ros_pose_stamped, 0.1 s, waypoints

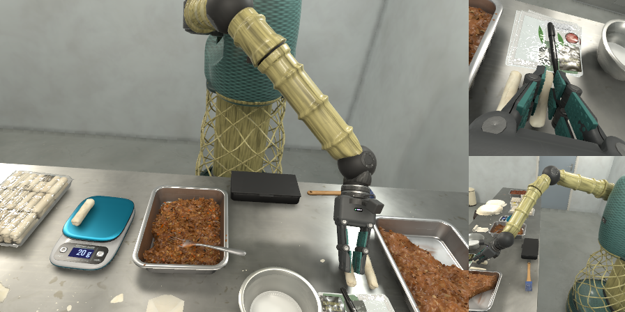R 952 198 43, 71 -9 -69, -13 -99 -1, 15. Camera 1411 -107 598, -84 4 -54, 0 100 8
pose: {position: {x: 0.9518, y: 0.1976, z: 0.0429}, orientation: {x: 0.918, y: -0.062, z: 0.390, w: 0.020}}
gripper: {position: 0.0153}

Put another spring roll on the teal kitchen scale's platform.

pose: {position: {x: 0.9510, y: 0.1953, z: 0.0601}, orientation: {x: 0.918, y: -0.068, z: 0.390, w: 0.023}}
gripper: {position: 0.0141}
